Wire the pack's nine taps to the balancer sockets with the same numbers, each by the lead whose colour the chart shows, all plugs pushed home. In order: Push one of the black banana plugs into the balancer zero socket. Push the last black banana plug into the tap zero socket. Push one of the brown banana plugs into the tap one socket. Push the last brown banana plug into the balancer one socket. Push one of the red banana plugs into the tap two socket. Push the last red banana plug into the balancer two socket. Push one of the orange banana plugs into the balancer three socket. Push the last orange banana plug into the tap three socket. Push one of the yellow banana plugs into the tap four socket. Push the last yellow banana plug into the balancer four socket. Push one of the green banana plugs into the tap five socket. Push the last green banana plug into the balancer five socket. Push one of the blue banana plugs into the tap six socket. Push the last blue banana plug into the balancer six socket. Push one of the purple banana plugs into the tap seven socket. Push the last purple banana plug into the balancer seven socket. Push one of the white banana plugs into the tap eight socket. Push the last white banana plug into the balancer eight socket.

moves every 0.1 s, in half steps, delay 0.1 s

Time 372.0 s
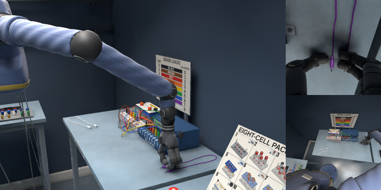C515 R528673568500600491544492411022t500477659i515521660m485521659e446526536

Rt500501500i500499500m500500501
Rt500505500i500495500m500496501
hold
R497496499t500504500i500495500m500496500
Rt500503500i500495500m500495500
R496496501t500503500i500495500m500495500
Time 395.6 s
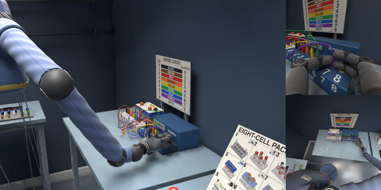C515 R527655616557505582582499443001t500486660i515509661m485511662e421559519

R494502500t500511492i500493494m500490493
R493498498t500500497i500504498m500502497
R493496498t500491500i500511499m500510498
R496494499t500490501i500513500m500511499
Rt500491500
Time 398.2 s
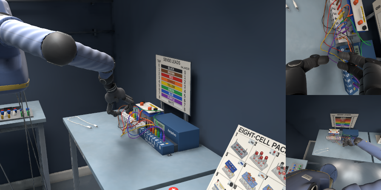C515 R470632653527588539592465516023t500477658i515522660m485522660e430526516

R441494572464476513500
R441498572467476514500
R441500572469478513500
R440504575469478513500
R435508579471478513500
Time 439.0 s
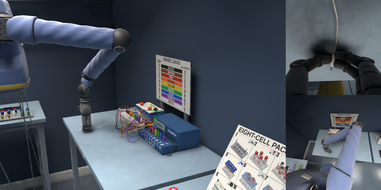C515 R406673698497600499531500405004t500484659i515510661m485511661e470529631

Rt500505498
R498496501
R499476498498506501500t500505497i500497498m500495498
R502452495498514501500t500505497
R508444487499532498500
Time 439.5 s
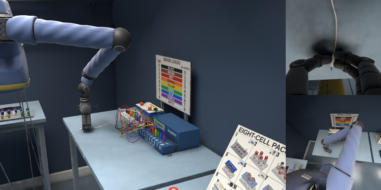C515 R407668698496600499526500403003t500485659i515510660m485511661e470526630

R513454478497554499500t500507497i500495498m500494497e505472456
R520464472497572499500e505480443
R526468467496580499500t500508496i500495497m500493496e504484435
R531470457496584499500e501488421
R536472451496586499500e498490411
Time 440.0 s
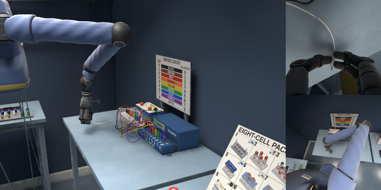C515 R412660691496600499472498404003t500485659i515510661m485511661e471521619

R542476447495588498500t500509494i500494496m500492495e497490403
R546478443495588498500e493490403
R549480440497588499500e488484394
R552480437497588499500t500510494i500492496m500490495
R555480434499588496500
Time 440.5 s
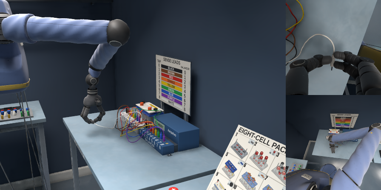C515 R424654676496600500411497454003t500485659i515510660m485511661e470517595

R553484434501588496500t500511493i500492495
R552486439505588496500e464496377
R553488441509586495500t500512492i500491494m500489494e457496375
R551488441513586493500e449500370
R547490443515586495500e440506368
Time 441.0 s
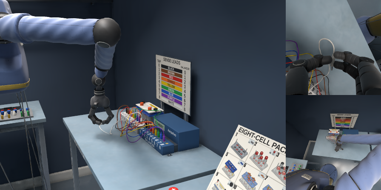C515 R441650657502600507408499539003t500485659i515509661m485511661e459515558

R548490445520586497500t500513491i500490493m500488493e428510364
R548490445523584498500e421508369
R546494445526584501500t500515491i500489493m500486493e412514368
R548490449530584502500e405510377
R548492449534582505500
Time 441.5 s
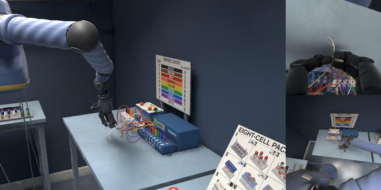C515 R453649644511597521454487588003t500485659i515509660m485511661e444517532

R548492451536580506500
R548492451539578509500
R548494451542576510500
R550494450545574514500t500516490i500488493m500485492
R549496453550572516500
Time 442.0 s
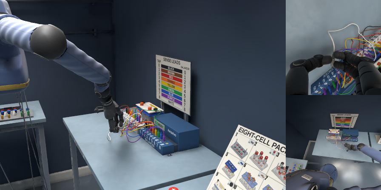C515 R467647631525589539524455586002t500485660i515509660m485511661e420519507

R550496455554568519500
R551496454554566521500
R552496456557562524500
R552496456562560525500
R557498456565554528500
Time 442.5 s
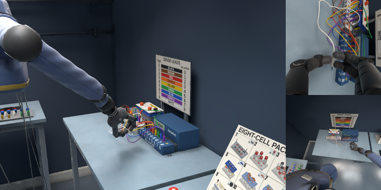C515 R483646618540569560576438521002t500485660i515509661m485511661e401519494

R561498457567550527500
R570500458571542526500
R576500458576536522500e548536532
R579502461574528518500e566550547
R581500471572522517500e574568558
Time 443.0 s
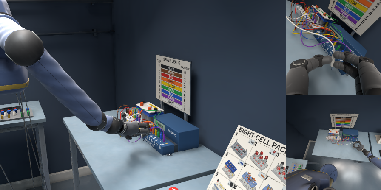C515 R500646608551540576585462463002t500486660i515509661m485511661e404522496

R563502482558516513500e566578559
R537500495536508506500
R516498503517504500500
R508496506510502499500
R508498506509502501500
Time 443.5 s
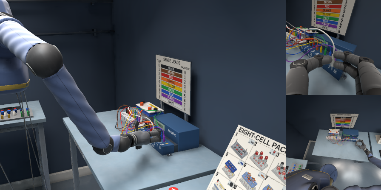C515 R513645603556517581583486446002t500485660i515509661m485511661e415534505

R512500504507502502500
R513500502507502502500
R513498502507502502500
R511496502507502502500
R511496502507502502500
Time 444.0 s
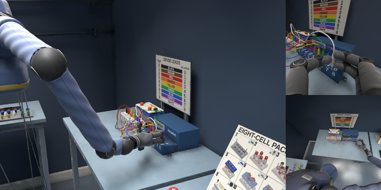C515 R517646604557512582583492444002t500485660i515509661m485511661e418538508

R509496501507502502500
R510498503507502502500
R510498505509500501500e496534508
R511498507509500501500e483544500
R513498500507502502500e475544494
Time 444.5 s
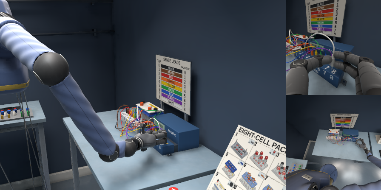C515 R520646605557507582582498443002t500485660i515509661m485511661e418545510

R534496505e484544502
R552496515e497548514
R542498517e504534516
hold
R499496503
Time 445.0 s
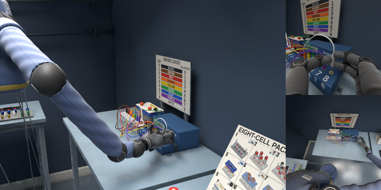C515 R530646606557506582582500443002t500485660i515509661m485511661e416552511

hold
hold
hold
R494504502
R492510503
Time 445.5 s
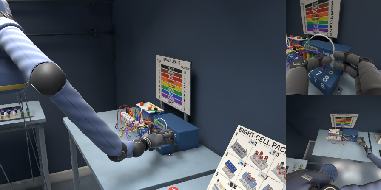C515 R529646607558506582582499442002t500485660i515509661m485511661e416552511

R495514504
R500510506
R501506508
R501504508
R501504508
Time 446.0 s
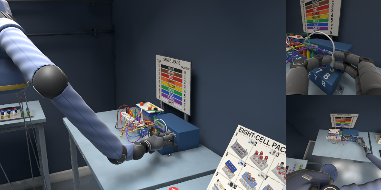C515 R529650608557506582582499442002t500485660i515509661m485511661e416555512

R503504508
R503504508
R501504508
R500504506
R499504503
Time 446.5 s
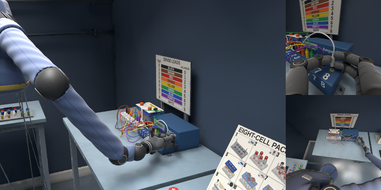C515 R530652609558506582582499442002t500486660i515509661m485511661e417557514

hold
hold
hold
R495502504t500517489i500487491m500484491
R491506503
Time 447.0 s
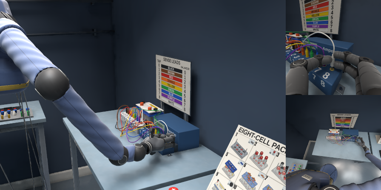C515 R530652609558506582582499442002t500486660i515509661m485511661e417558514

R491512505
R493516505
R496514506
R494518506
R493520505
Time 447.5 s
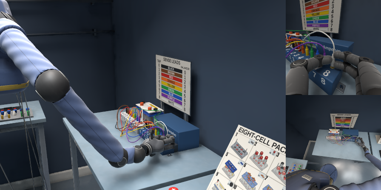C515 R530654609558506581582499442002t500486660i515509661m485511661e417559515

R495524504
hold
R495516504501500502500
hold
hold
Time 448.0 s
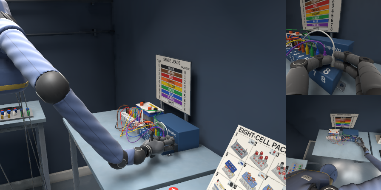C515 R530656609558505582582499442002t500486660i515509661m485512662e417561517

R493508505
R493502505
R493498505t500511492i500492494m500490493
R493494505t500500498i500504497m500501497
Rt500492499i500511499m500509499
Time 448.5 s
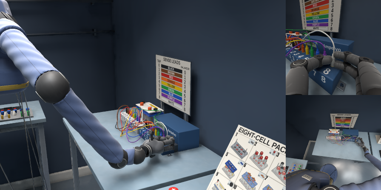C515 R530656609558506581582499442002t500486659i515509661m485512661e417561516

Rt500490500i500512500m500510499
Rt500491501i500510501m500510500
Rt500496500i500504500
Rt500499500i500501500m500501500
R498496501
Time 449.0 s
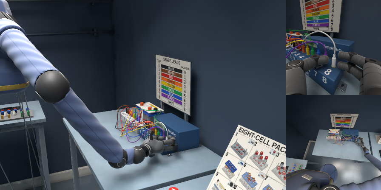C515 R530655610558506582582500442024t500476659i515522660m485523660e417560515

hold
Rm500499500
R488492490
R474488469
R460478448
R454468438
R454452436
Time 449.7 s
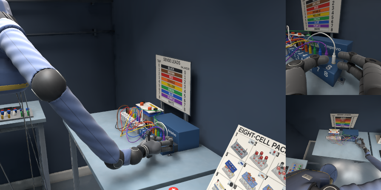C515 R525654604558506581582500442023t500476659i515522660m485522660e414557511

R457436439
R464422451
R472416463
R480416475
R486422486
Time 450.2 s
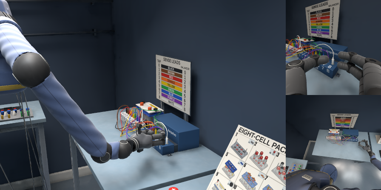C515 R515637589558506581581500442023t500476659i515522660m485522660e405539499

R491444493
R495470498
hold
hold
hold
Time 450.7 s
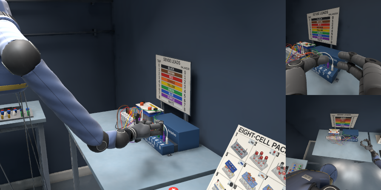C515 R514626587558506581582500442023t500476659i515522660m485522660e401530495

hold
hold
hold
hold
hold
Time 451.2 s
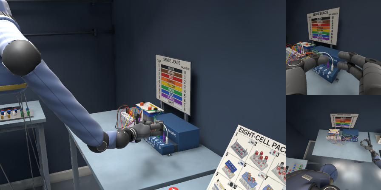C515 R514626587558506582582500442023t500476659i515522660m485522660e401530495

hold
hold
hold
hold
hold
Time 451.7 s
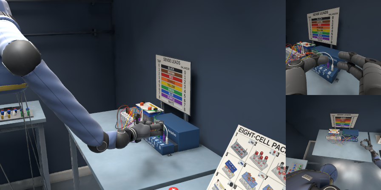C515 R514626587557506582582500442023t500476659i515522660m485522660e401531495

done
